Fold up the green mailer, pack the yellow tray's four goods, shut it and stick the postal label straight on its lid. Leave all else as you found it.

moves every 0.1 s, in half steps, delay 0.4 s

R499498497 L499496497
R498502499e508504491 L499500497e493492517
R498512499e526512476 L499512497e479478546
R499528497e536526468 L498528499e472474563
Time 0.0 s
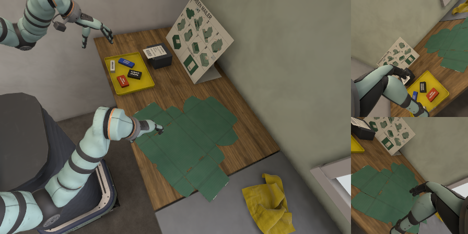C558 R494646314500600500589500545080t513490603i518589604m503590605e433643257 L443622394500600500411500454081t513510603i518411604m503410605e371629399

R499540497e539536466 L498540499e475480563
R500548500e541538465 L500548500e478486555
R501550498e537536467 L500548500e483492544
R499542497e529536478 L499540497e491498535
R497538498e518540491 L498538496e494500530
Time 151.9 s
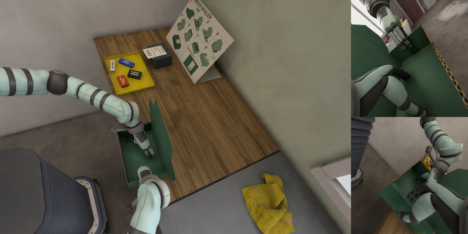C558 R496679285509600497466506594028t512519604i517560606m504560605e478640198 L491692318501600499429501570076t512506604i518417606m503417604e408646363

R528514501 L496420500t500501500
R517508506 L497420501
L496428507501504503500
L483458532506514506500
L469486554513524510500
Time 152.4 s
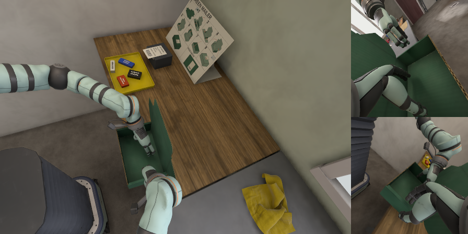C558 R501671281500599487468513594028t512519604i517560606m504560605e482631199 L491678318500600500429500570075t513505604i518417606m504417605e410639367

L466498564515528514500
L467498566515530514500
L465498565516530512500
L466498564518530513500
L466498564518530513500
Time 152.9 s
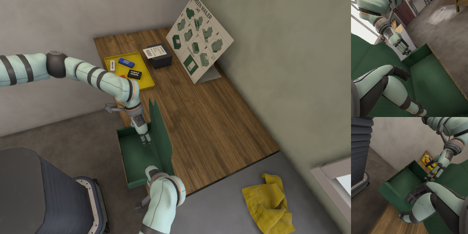C558 R502671281501599487468513594028t512519604i517560606m504560605e482631199 L486669328494599509441489580076t513505604i518417606m504417605e410630373

L469498558515526514500
L482498534509514508500
L494498510503504502500
hold
hold
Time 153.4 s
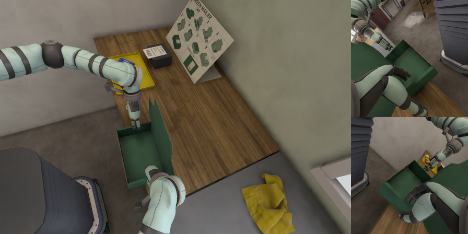C558 R502672281501599487468513594028t512519604i517560606m504560605e482631199 L478669345488596525465473590076t513505604i518417606m504417605e408625377

hold
hold
hold
hold
R497506498 L497506498
R498512496 L493512496500498500500
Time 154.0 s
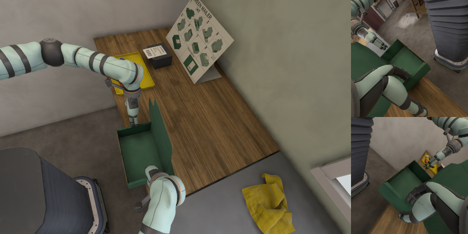C558 R502672281501599487468513594028t512519604i517560606m504560605e482631199 L476669348487595528469470590076t513505604i518417606m504417605e408623377

R499514497500498500500 L495514497
R498512499 L498514499
R498514499 L498512499
R499518497 L497514501
R501520498i501502501m500501501 L499518502i500499499m500498501
R502522497i501503501m500502501 L499518502m500497501
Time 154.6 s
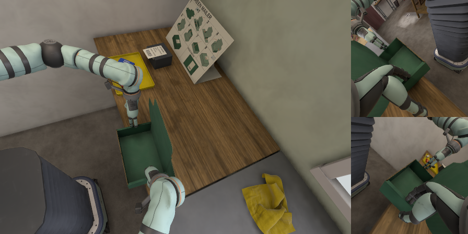C558 R501674281501599487467512594027t512519604i517559605m504560605e482632200 L476672347487595527468470590075t513505604i518417606m504418605e407625377

Ri501504501 L498518503i500498499
R501522494496500500500i501506501m500504501 L500518504i500497499m501495501
Ri501507502m500505502 Lm501494502
Lm501493502
R500518496i501508503m500505503 L498514503i500496500
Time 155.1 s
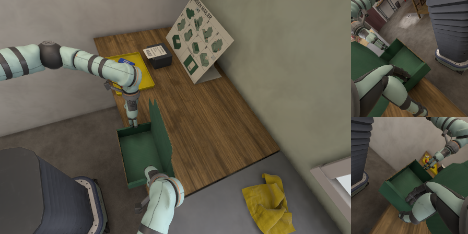C558 R501674282500599489467511594025t512519604i517556604m504557604e482633200 L476672347488596525468472590073t513505604i517418605m503420604e407626377

R500504496m499506503 L498496503m501492502
R500490496i502509502 L502478497503502502500m501492502
R499476497 L520478463499506486500i501500500m501493500
R497464498 L536488429494510468500i500502500m500499499e509532477
R495472497i499497499m500498499 L539496413490510463500m499504499e510548468
Ri499495499m501497498 L542500411489510460500
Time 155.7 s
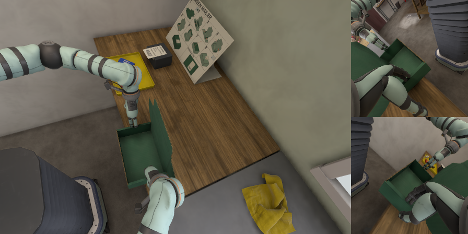C558 R502674281500599488467512594027t512519604i518559606m503560605e482632200 L476671347487596526468472590077t513505604i518415605m504416606e407625377

R498496499m501497499 L547504411487512459500
Ri499498500 L546510416488512462500
Rm500499500 L543530437491510469500m500501500
R497490501501504498500 L537550462493506477500
R495456509508520495500 L528566484
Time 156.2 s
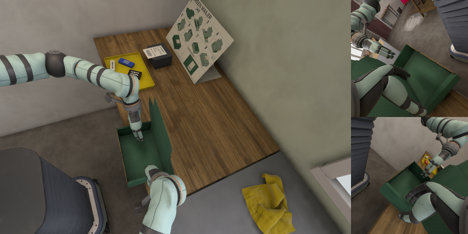C558 R502669281501599487467513594029t512519604i518561605m503561605e483629199 L488670327519597518471488595076t513505604i518416605m503415605e410636369

R497422517516538493500 L522572502499500495500
R497408520519546493500e504476479 L527556509
R496406518519546493500 L533536515
R497406520519546493500 L535516519500496500500
R496406521520546494500 L537504520500492500500
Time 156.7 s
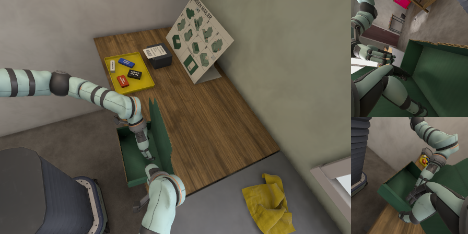C558 R502663282502600491478510597028t512519604i517560606m504560605e484626196 L500682315538592510475500597076t513505604i518416605m503416605e411647358

R494406522520546494500 L538498523501492498500
R496408521519548493500 L536496522501492498500
R505416526519548493500 L538498523500492500500
R515428533519544493500e511474540 L532498520499490502500
R528452538518538494500 L506496513495482509500
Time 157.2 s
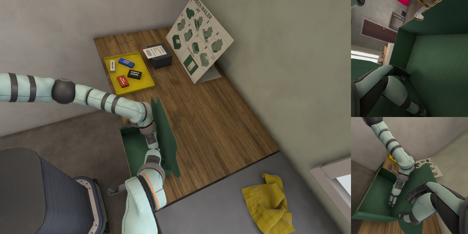C558 R502637289508599507522491597028t512519604i517560606m504560605e486615193 L510690320538592511472501596076t513505604i518416605m503416605e418644352

R541474541514532497500 L479494508490472517500
R543488540510528495500 L466496505486468522500
R543496540510524495500 L465496504484468523500
R546498540509522496500 L465496504484468523500
R547500538509522496500 L466496503485468524500
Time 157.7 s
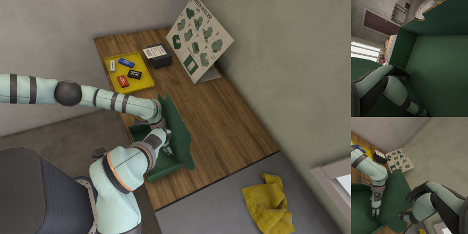C558 R507619297519596518558474578028t512519604i517560606m504560605e488608203 L516690325532594512460502592076t513505604i518416605m503416605e422641349

R547502538508524495500 L467498504485468524500
R544502536508522495500 L469498505486470519500
R524500522505512496500 L480496502490482513500
R506500506
hold
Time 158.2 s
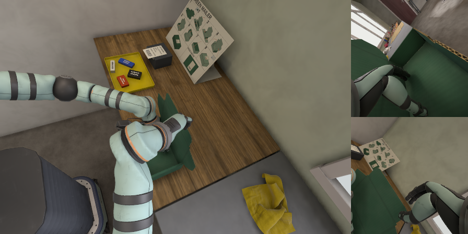C558 R521618309527594521573466560028t512519604i517560606m504560605e489610217 L506690326508600505433502574076t513505604i518416605m503416605e417643356

hold
hold
hold
R500516500 L498506499
R503536502 L498514499
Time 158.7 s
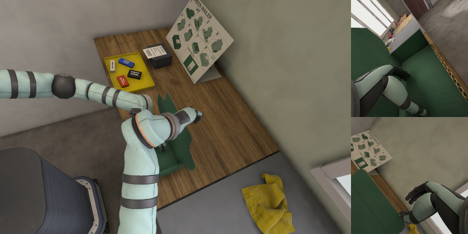C558 R526618313531593521576463553028t512519604i517560606m504560605e488610220 L503690326500600500425500566076t513505604i518416605m503416605e416643357

R504544500 L498518499
R504538500 L498516499
R502524501 L497514501502498501500
L497514501
Lm500499501
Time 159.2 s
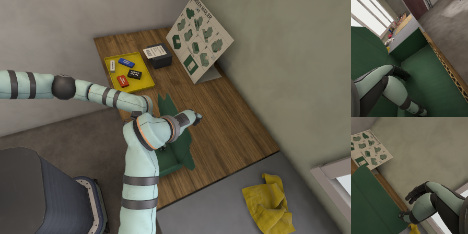C558 R527624313531593521576463553028t512519604i517560606m504560605e488614220 L503692326500600499425500566076t513505604i518416605m503417605e416644356

hold
Lt501499501
Lm500498502
hold
R502498501 Lt501498500
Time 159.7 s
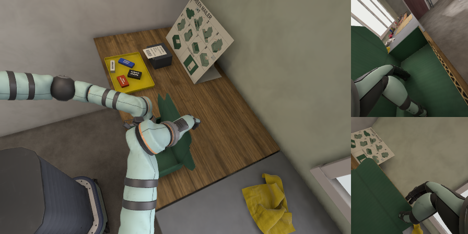C558 R527628313531593521576463553028t512519604i517560606m504560605e487616220 L503692326501600499425501566076t512506604i518416605m504417604e416644355

hold
L497514501
Lm500497502
Lm499497502
Rt500504500i500494500m500495500
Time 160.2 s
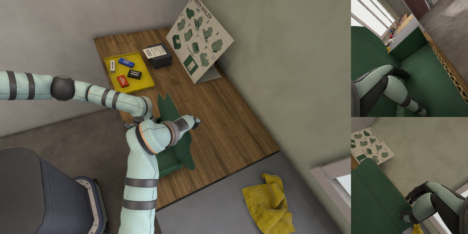C558 R527628313531593521576463553028t512519604i517560606m504560605e487616220 L503692326501600499425502566076t513505605i518416605m504417605e416644356

hold
Rt500504500i500494500m500495500
Rt500504500i500494500m500495500
Ri500494500m500495500
Rt500504500i500494500m500495500
Rt500504500i500493500m500495500 Lt500498500m499496501
Rt500504500i500493500m500495500
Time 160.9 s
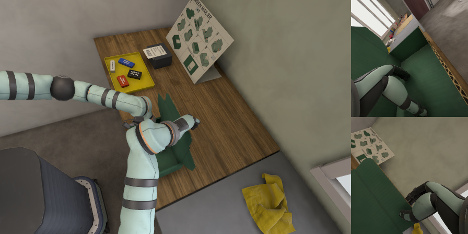C558 R527628313531593521576463553018t513523604i517554606m504555605e487616220 L503692326502600499425502566076t513505604i518416605m504417605e415644356

Rt500504500i500494499m500495500
Rt500504500m500494500 Lt501498501
Rt500503499i500496498m500499499
Rt501511496i499491497m500498498
Rt502518493i499487495m500497497
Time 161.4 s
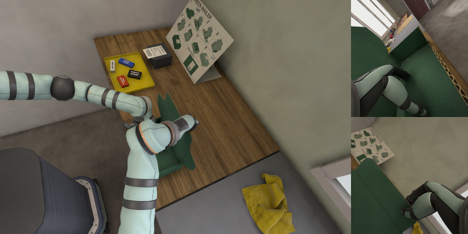C558 R527628313531593521576463553006t513528604i518546606m504548606e487616220 L503692326502600499425502566076t513505604i518416605m504417605e415644356

Rt502519492i499485493m500496497 Lm499496501
R488502493507500492500t502519492i498484493m500496498
R464510483517500475500
R450520474525500463500 Lm499497501
R451538473527500460500i500485493
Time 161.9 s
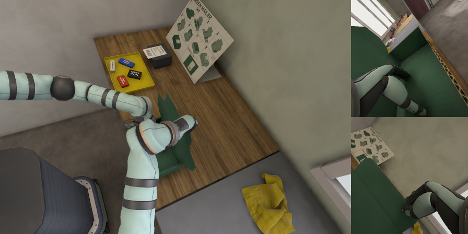C558 R527628313531593521576463553000t513530604i520543606m504542603e487616220 L503692326501600499425502566075t513504605i518416605m503417605e416644356

R465552481528498461500e471578455 Lt501500500
R486560492529496459500e467572461
R506568501529494459500e466566472 Lt502501499
R518568509528490461500 Lm501499500
R526562511529486464500 Lt502501500
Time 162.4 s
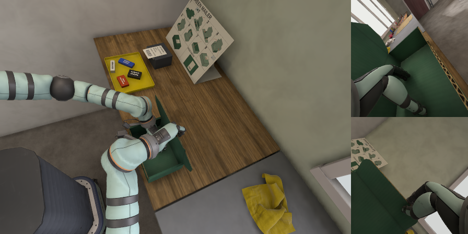C558 R517631308554575538562434542000t513534603i517544606m503543604e483632208 L503692326501600499425502566075t512503605i518416605m502415605e416644355

R532560513528484466500i498485494e473542514
R533562515525486471500i497483493e481532528
R531558514517492480500 Lm501499501
R518532509504498498500 Lt502501500
R497492501486504519500
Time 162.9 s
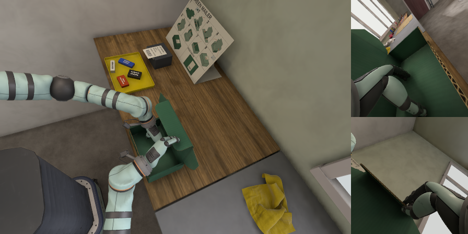C558 R520643310572536559528407522001t514532604i519544606m503547604e475646205 L503692326501600499425502566076t512505604i518416605m503416605e416644355

R483466494476506532500 Lm501499502
R477456491472506534500
R480464495476504528500
R488484500486502515500t502519492m501493497
hold
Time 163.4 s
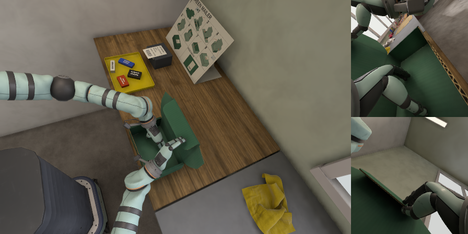C558 R524648312573524563519403516005t513530604i519545606m502552607e473649209 L504692326501600499425501566076t513505605i518416605m504416605e416644355

hold
R501490503492502509500t501515495i497487495m500497499
R499478502488502516500t500505499i499496499m500499500e518470504
R496470500486504519500t500499500i501500500m500501500e521464504 Lt500501499
R492466493484504518500t501498500i501501500m500502500e520466503
